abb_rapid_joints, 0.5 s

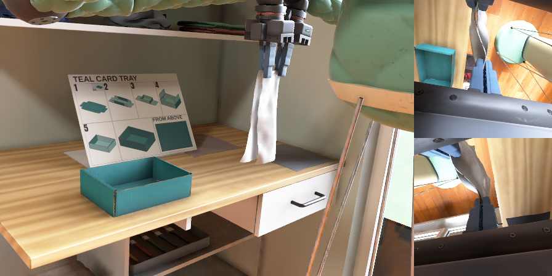R joints 35 65 -43 145 76 -95 -13, 457 -252 1139, 1 15 -99, 99 -13 -1, 3. L joints 73 13 -86 126 74 -97 14, 444 -162 1140, 0 -6 -100, -99 13 -1, 2. Torso joints 885. Base. Camera -83 670 1221, 62 -74 -25, -75 -65 7
T_ROB_R: MoveAbsJ [35.3,65.0,-43.5,145.1,75.6,-95.0,-13.3], vmax, fine, tool0;
T_ROB_R: g_MoveTo 2.9;
T_ROB_L: MoveAbsJ [72.5,12.8,-86.2,126.2,74.3,-96.7,13.7], vmax, fine, tool0;
T_ROB_L: g_MoveTo 2.4;
Set_torso [885.1];
Set_base [0.0,0.0,0.0];

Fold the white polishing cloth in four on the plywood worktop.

T_ROB_R: MoveAbsJ [35.3,65.1,-43.4,144.9,75.8,-95.0,-13.5], vmax, fine, tool0;
T_ROB_R: g_MoveTo 0.0;
T_ROB_L: MoveAbsJ [72.3,12.6,-86.3,126.7,74.5,-97.0,14.5], vmax, fine, tool0;
T_ROB_L: g_MoveTo 0.0;
Set_base [0.0,0.1,0.0];
